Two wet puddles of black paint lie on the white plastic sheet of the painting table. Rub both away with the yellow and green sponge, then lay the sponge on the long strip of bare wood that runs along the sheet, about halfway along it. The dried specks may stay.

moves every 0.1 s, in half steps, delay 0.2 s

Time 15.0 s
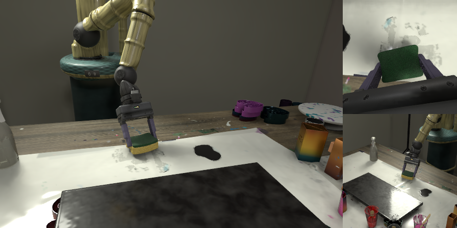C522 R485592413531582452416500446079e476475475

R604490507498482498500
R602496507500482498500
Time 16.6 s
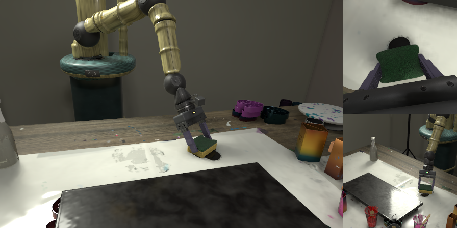C522 R533596416545580461435500424079e483485478

R502488496
R510476488
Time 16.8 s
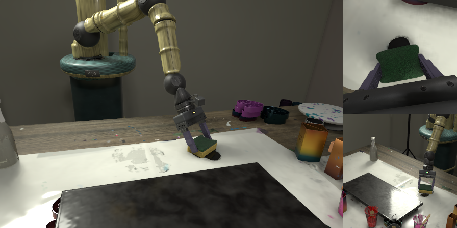C522 R533596416545580461435500424079e483485477

R532480470
R549494457
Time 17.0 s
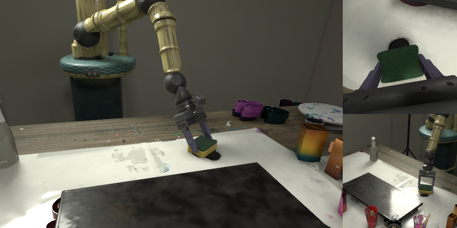C522 R534594415545581461435500424079e483484477

R537508463
R518514482
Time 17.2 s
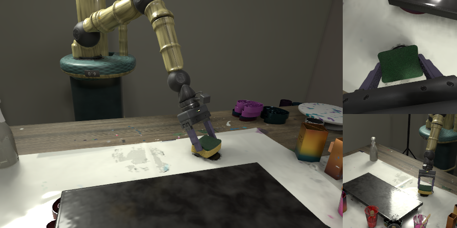C522 R538592411544581461434500425079e480484473

R508514500
R504514502
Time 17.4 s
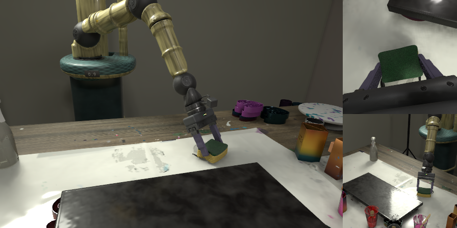C522 R541594407544581461434500425079e476488467

R506512502
R508506506
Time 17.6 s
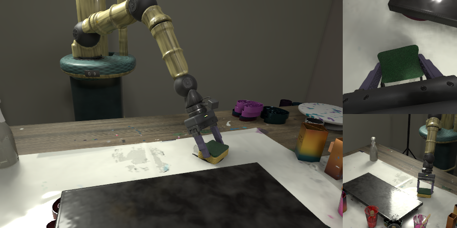C522 R542595407544581461434500425079e477490466

R502506518
R490504532
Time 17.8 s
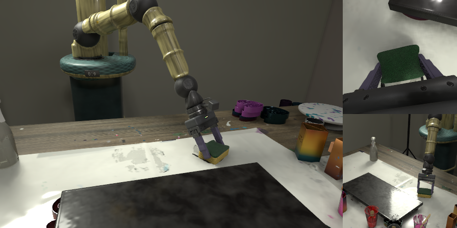C522 R542596407545581461434500425079e477490466

R471504544
R457504547
